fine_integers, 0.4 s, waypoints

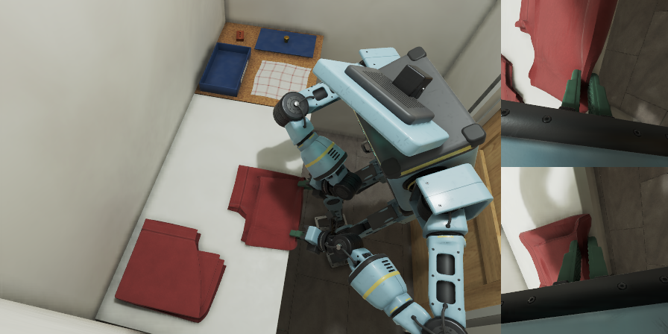R 344 -6 21, 47 -50 -73, -69 31 -66, 12. L 425 177 21, 54 -51 -67, -63 28 -72, 12. Base. Camera 652 502 1059, -10 -51 -85, -98 19 0
34438,-586,2107,-13902,23998,-10773,1170,42487,17677,2098,-13391,23196,-11348,1152,0,0,0

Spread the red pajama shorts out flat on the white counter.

35064,-845,3611,-13906,23949,-10832,652,43116,17414,3669,-13429,23187,-11262,638,-7,-4,1
